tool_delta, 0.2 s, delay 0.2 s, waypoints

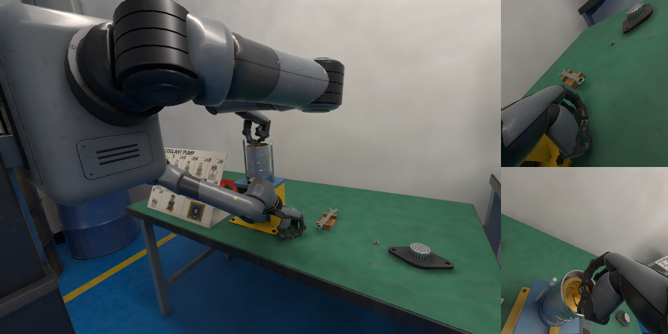R 15 151 838, 0 100 0, 85 0 53, 0, tips 17 35 107, 25 59 108, 6 45 63, -14 43 56. L 106 457 702, 0 100 1, -85 1 -53, 2, tips 18 -32 107, 25 -56 109, 6 -45 63, -14 -42 57. Base. Camera 456, -2 27 96, 100 8 0

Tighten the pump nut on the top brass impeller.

R500504502499499474502t500499500i500501500m500500500r500499501 L499499502500500500499t501493498i499507496m500500500r500501500 B500500500
